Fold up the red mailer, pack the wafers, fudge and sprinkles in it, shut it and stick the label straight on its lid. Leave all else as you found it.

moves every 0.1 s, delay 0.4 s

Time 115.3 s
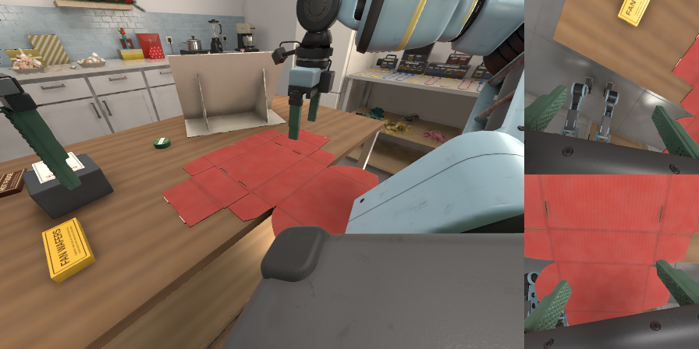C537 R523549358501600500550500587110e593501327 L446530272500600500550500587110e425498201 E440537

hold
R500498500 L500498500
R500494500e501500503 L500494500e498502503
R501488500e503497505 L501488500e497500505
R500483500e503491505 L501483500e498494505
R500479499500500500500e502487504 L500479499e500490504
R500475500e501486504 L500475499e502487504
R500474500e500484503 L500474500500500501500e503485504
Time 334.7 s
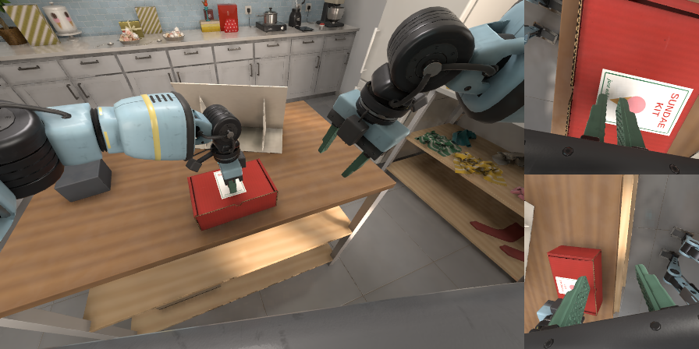C546 R537570325483597519558525423060e618521288 L477612342500600500463500593014e419538295 E493546

L499483497
L497463493499500500531
L492455483
L487462470500500500540
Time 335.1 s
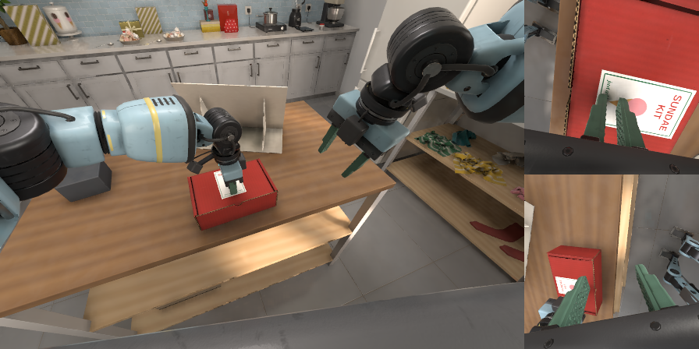C546 R537570325483597519558525423060e618521288 L477614343500600501463499593014e419539295 E493546

L484466464500500500540e470472483
L484468463499500500540
L484469463499500500540
L485471466499500500528
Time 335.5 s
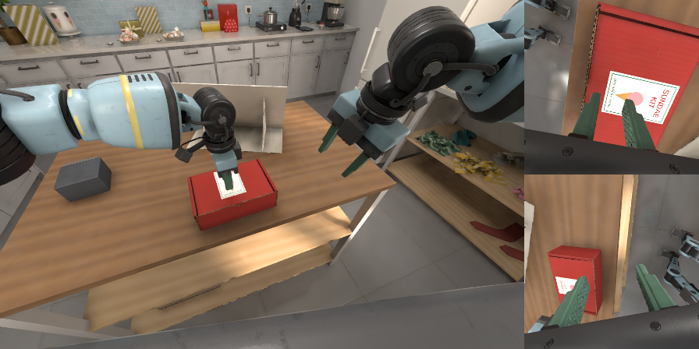C546 R537570325483597519558525423060e618521288 L474599337500600500463500593036e414531293 E493546

L491482478
L497494492
hold
hold
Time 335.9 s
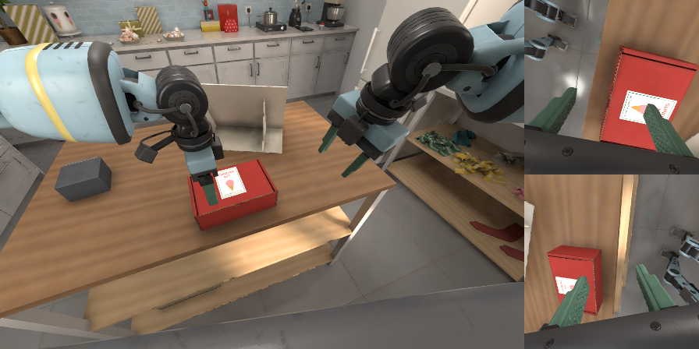C546 R537570325483597519558525423060e618521288 L468587323500600501463499593087e402521285 E493546

hold
hold
hold
L500500500
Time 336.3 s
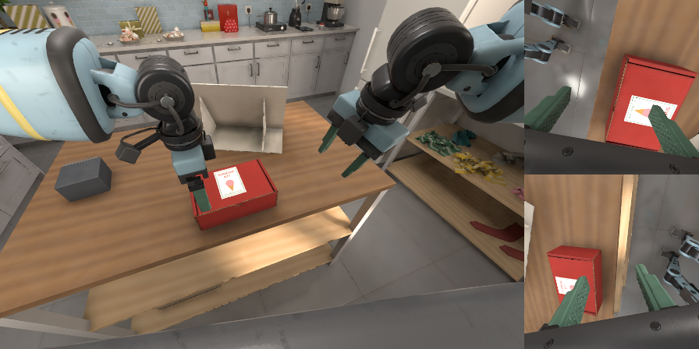C546 R537570325483597519558525423060e618521288 L466582317500600500463500593100e398518282 E493546

hold
hold
hold
hold
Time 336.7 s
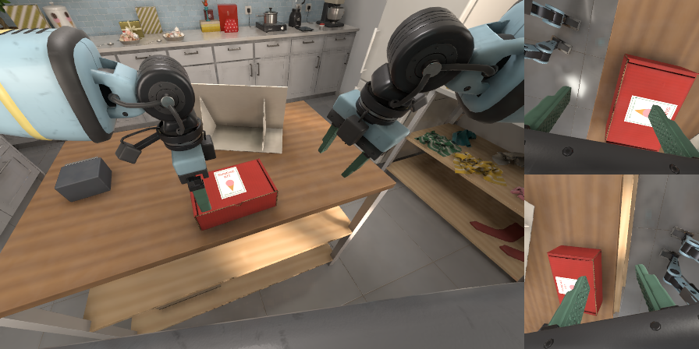C546 R537570325483597519558525423060e618521288 L466582317500600500463500593100e398518282 E493546

hold
hold
hold
hold
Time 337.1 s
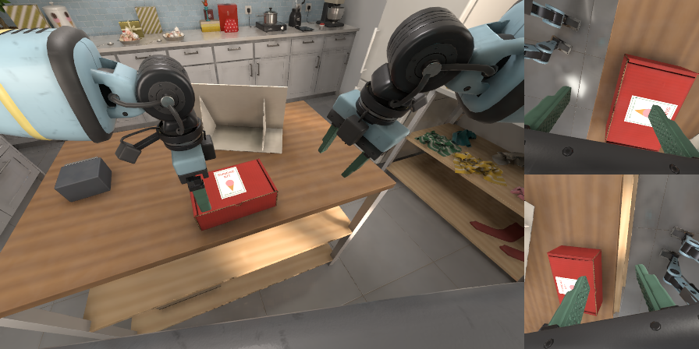C546 R537570325483597519558525423060e618521288 L466582317500600500463500593100e398518282 E493546

done
